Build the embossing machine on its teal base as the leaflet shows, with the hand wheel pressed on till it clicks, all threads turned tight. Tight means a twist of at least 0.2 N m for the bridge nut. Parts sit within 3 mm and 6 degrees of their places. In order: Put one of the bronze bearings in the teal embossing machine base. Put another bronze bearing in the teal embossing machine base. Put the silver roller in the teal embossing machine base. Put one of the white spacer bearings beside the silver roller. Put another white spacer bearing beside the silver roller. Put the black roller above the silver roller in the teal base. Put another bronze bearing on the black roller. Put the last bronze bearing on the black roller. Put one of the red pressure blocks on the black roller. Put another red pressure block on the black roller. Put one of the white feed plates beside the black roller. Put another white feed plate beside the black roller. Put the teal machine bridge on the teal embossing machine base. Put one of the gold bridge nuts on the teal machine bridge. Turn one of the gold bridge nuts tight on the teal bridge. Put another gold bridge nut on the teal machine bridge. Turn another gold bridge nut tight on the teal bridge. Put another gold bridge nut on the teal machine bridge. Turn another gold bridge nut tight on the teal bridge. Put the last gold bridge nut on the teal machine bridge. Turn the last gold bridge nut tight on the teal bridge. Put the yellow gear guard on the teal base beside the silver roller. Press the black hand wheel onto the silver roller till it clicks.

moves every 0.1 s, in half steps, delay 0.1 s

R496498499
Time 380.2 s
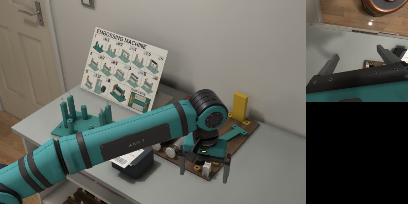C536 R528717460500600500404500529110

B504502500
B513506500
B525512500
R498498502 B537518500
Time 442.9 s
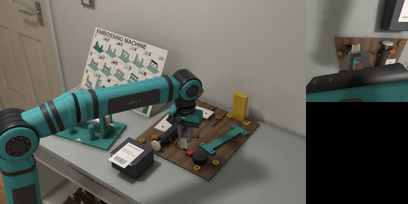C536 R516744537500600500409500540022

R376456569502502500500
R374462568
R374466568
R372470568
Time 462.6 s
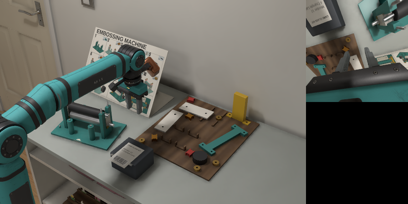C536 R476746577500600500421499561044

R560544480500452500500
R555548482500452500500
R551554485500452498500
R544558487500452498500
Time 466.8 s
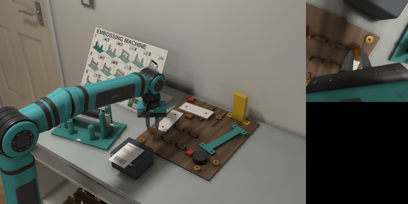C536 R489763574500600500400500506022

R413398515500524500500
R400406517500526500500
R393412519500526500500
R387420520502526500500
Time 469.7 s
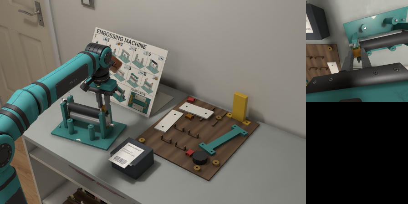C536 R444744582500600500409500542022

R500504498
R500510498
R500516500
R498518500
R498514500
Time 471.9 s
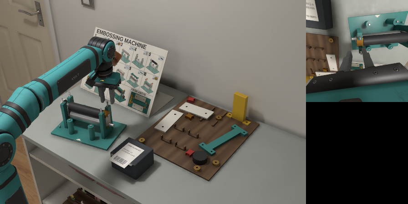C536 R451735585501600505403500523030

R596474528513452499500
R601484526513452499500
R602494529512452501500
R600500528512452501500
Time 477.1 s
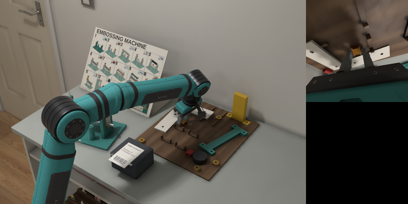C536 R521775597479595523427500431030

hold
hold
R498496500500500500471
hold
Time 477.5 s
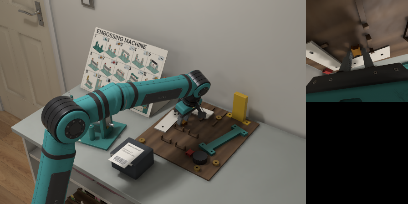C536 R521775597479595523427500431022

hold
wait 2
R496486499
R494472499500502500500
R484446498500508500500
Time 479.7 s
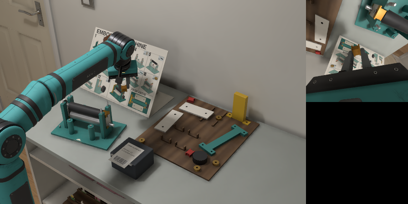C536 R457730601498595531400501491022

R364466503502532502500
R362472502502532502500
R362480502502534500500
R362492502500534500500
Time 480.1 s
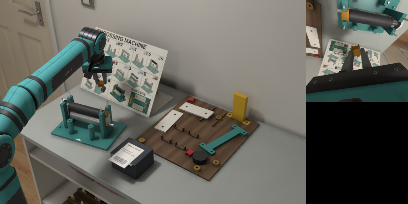C536 R438725601502595531400500507022

R362504502500534500500
R369524502500532500500
R381548502502532502500
R410570500502530502500
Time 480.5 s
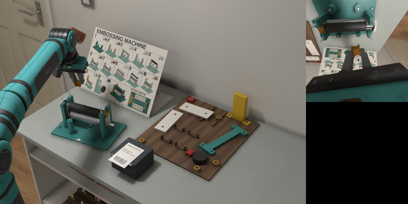C536 R413727602510595530404501528022

R439580499502526502500
R467572499500518500500
R486554499
R497530497
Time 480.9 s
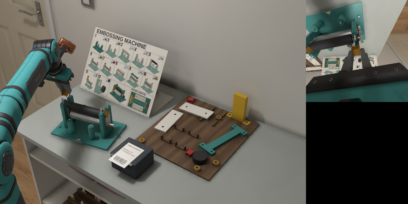C536 R403739602513595529409500541022

R498514498
hold
hold
hold
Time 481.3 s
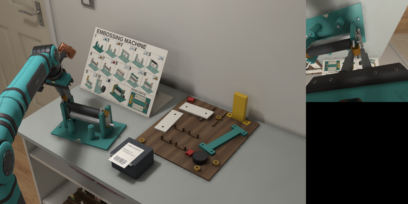C536 R403742602514595528409500542022

hold
hold
R503498497
hold
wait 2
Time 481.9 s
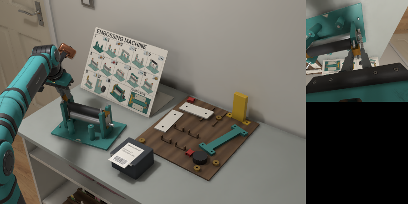C536 R403742602513595528409500542022

hold
R500500498
R501502496
R501506496
R500506498
R498506498
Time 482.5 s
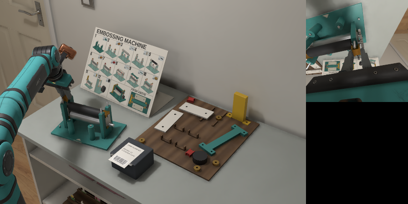C536 R404743602513595529409500542022

hold
hold
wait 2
R500502498
R500508498
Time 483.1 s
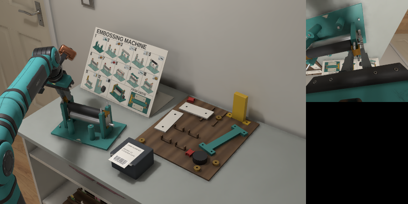C536 R403744602514595529409500542022

R500512498
R500510498
R500506498
R500502498
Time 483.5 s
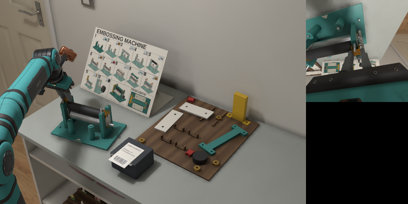C536 R404746602514595528409500542022

hold
hold
hold
R498498498502500500510
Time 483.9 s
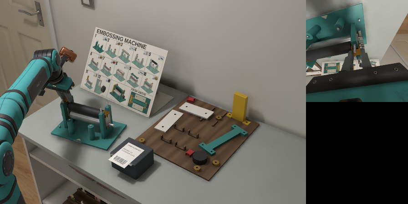C536 R404746602513595528409500542022

R498498498502500500508
hold
hold
R500492498
R502482498498498500500
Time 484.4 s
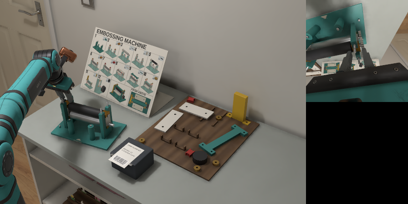C536 R403746602513595529409500542030

R514464493498492502500
R532450485496486501500
R559444472493478503500
R589450460493472503500
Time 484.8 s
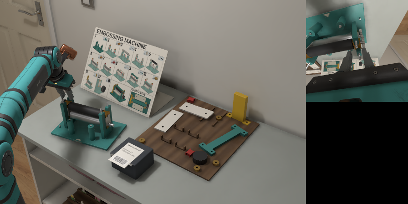C536 R406741601511595528407500537030

R609466451491468502500
R623480445491468502500
R625490444492466500500
R628500442492466500500
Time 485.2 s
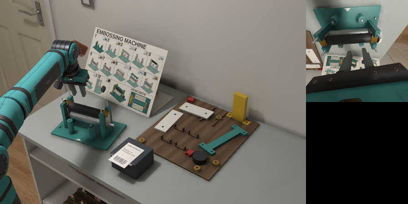C536 R421736595506596526403500523030

R628506442492466500500
R628512442490466500500
R628514442490466500500
R628518442490466498500
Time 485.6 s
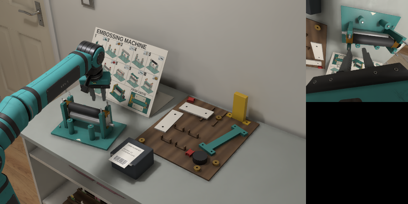C536 R444737585500598521400500501030

R628520442490466498500
R627526444490468498500
R627528444490468498500
R625530444490466498500
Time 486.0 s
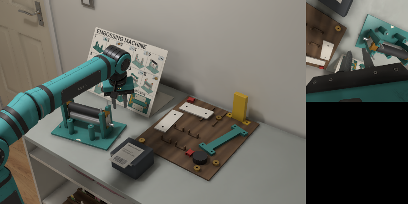C536 R465740576497599517402500482030

R625532444491466496500
R625536444491466496500
R625540444491466496500
R623542443491466496500
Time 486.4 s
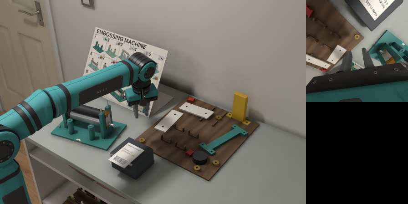C536 R483745568495599512406500465030

R623546445491466494500
R620548447491466494500
R618556448491466494500
R616562450491466494500
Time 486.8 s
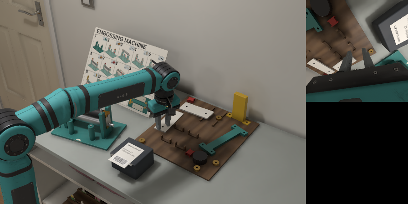C536 R506753558496600506416500446030

R605568454492468492500
R589572460492470492500
R564566469493476494500
R539556482495482495500
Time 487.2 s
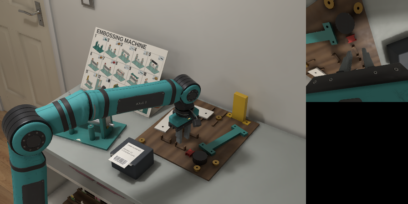C536 R523765551498600502427500431030

R519536490
R507520497498494498500
R500506498
hold
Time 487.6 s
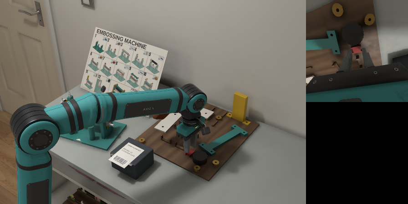C536 R527771549500600500432500427030

hold
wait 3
R496496501
hold
hold
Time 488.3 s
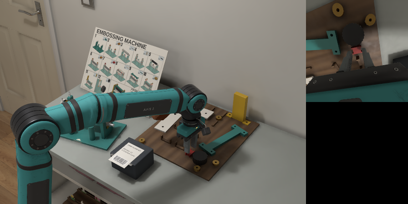C536 R527771549500600500432500427030

hold
hold
R498498498500500500508
hold
hold
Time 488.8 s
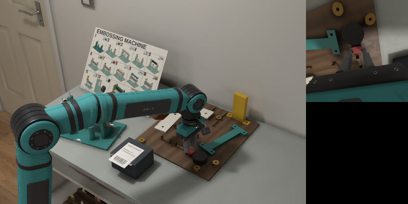C536 R526771550500600500432500427038

hold
R498500500
R498506500
R498516500
R496524499
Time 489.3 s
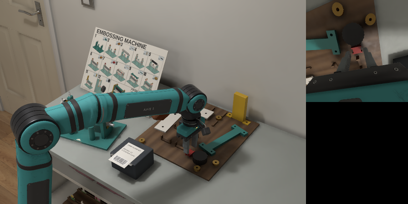C536 R526772550500600500432500427038

R496526499
R498520500
R498512500
hold
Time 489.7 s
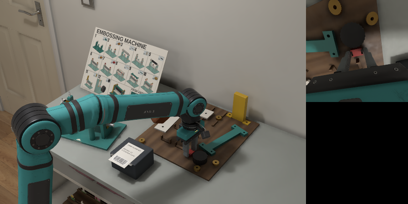C536 R526776550500600500432500427038

hold
hold
R498498498500500498463
hold
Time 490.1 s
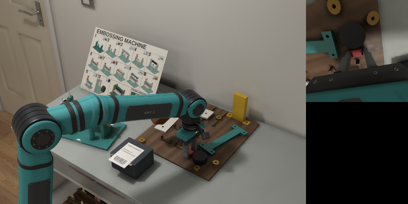C536 R526777550500600500432500427034

hold
hold
R498496500
R498488500500500502500
R494478499
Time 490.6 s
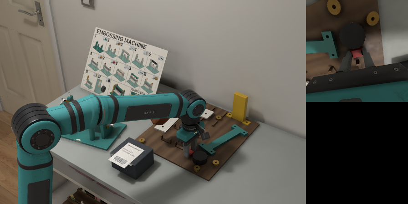C536 R526776550500600500432500427031

R488474491500492502500
R477476483500484500500
R467488474500476498500
R461498471500474498500
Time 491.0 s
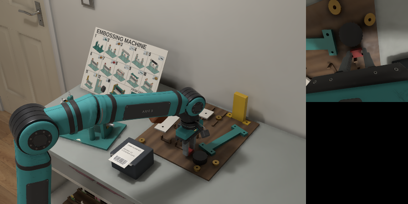C536 R524773548499600500436499423031

R468508477500476500500
R477510483500482500500
R488512491
R495512495
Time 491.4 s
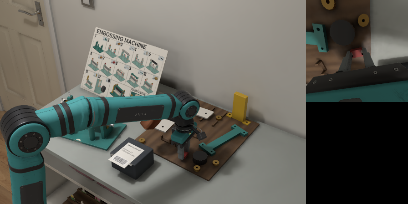C536 R520775545500600500447500415031

R497508497
R498506498
hold
hold
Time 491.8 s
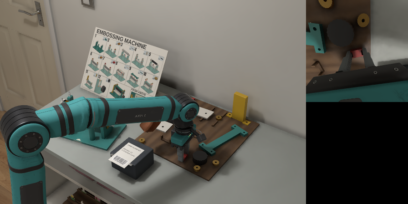C536 R520777544500600500447500415031

hold
R498496500500500500510
R498496500500500500509
hold
hold
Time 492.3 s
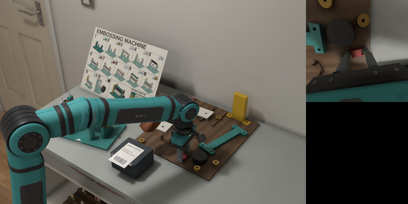C536 R520777544500600500447500415040

hold
R496486499
R496476499500502500500
R496472499500518500500
R498476498500536500500
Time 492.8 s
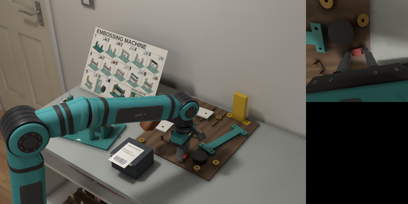C536 R519774544500600500445500416040

R498482498500556500500
R498484498500570500500
R498486500500578498500
R498488500500580498500
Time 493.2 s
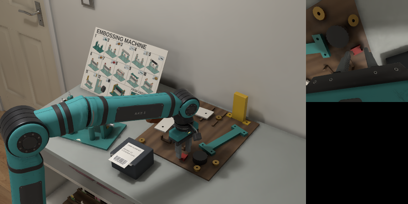C536 R520772544500600500419499441040

R498488500500580498500
R498488498500580500500
R498488498502580500500
R498488498502580498500
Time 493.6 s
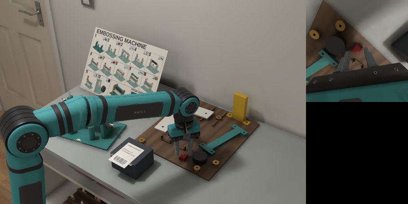C536 R520770544500600500401500483040

R498490500500574498500
R496490499500566498500
R498494500500556500500
R498496498500550500500
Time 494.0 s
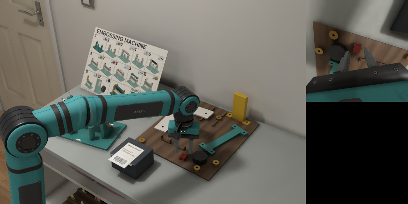C536 R520769544500600500403500522040

R498500498500550500500
R498504498500550500500
R496508499500542498500
R496510499500528498500
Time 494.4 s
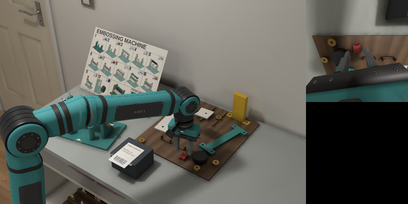C536 R520770544500600500412500548040

hold
hold
R498498498500502500500
hold
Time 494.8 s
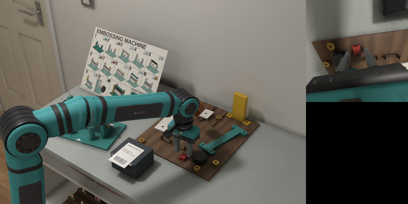C536 R520771544500600500416500554040

hold
hold
R498504500500498500490
R498510500
R498518500
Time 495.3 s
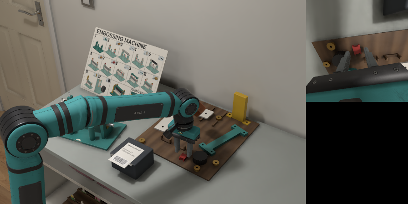C536 R520772544500600500416500554030

R498520500
R496518499
R497512497
hold
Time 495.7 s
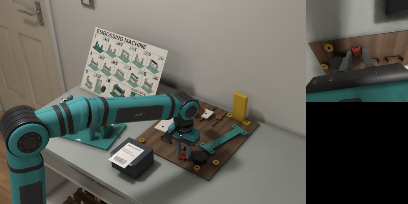C536 R520775544500600500415500553030

hold
R498498500
hold
R498498500
hold
R498498500500500500470
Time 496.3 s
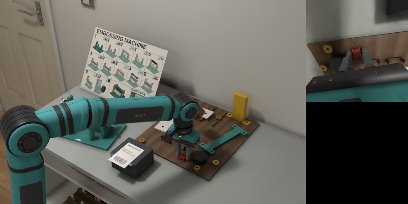C536 R520776544500600500415500553030

hold
hold
hold
R498490498
R497478497
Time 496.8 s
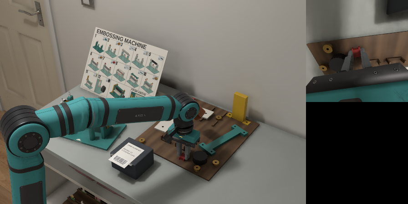C536 R520776544500600500415500553021

R491456502
R480432508500498500500
R459412518500496500500
R436402529
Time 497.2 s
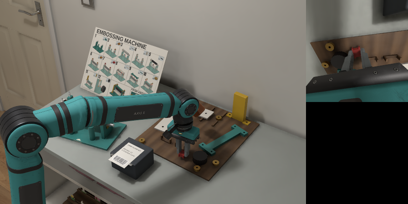C536 R518769545500600500415500553021

R413404540500494500500
R399410549
R390420553500494500500
R385430556
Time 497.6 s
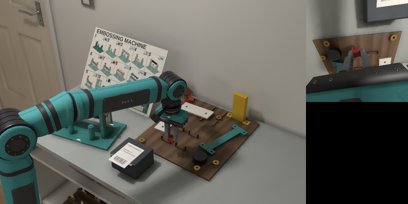C536 R505754552500600500414500550021

R381438557502494500500
R376444559502494502500
R374450560502494502500
R374456562
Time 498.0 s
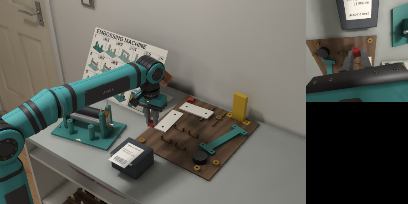C536 R488745560501600500412501548021

R374462562500496500500
R371468564500494500500
R369474563
R369484563502494502500
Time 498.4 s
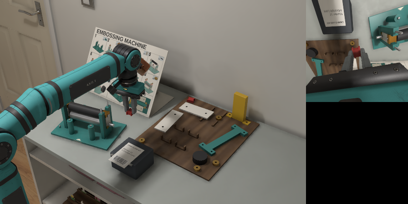C536 R468738570501600499411501545021

R381498557
R401514548502496502500
R429526533
R459534520
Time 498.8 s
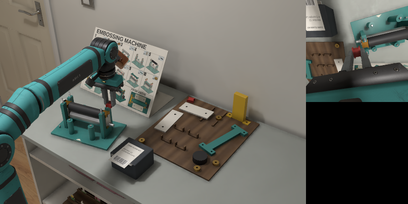C536 R449737580501600499410501543021

R482530506
hold
hold
hold
